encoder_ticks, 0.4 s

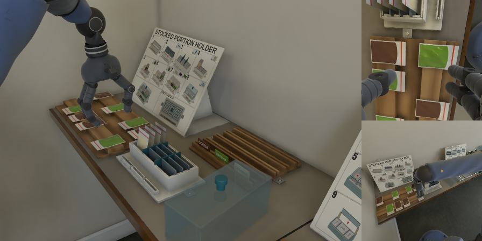R joints 143 15 -111 110 -67 39 2, 628 53 99, 11 0 -99, -99 -6 -11, 82, tips 0 -53 177, 15 51 178, -15 51 178. Torso joints 278. Base. Camera 343 -853 518, 45 78 -44, 86 -50 -1
3670,2224,785,3305,1289,2490,2065,82,0,-53,177,15,51,178,-15,51,178,278,0,0,2048

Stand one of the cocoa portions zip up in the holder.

3636,2154,825,3286,1309,2482,2144,82,0,-53,177,15,52,178,-15,51,178,279,0,0,2048
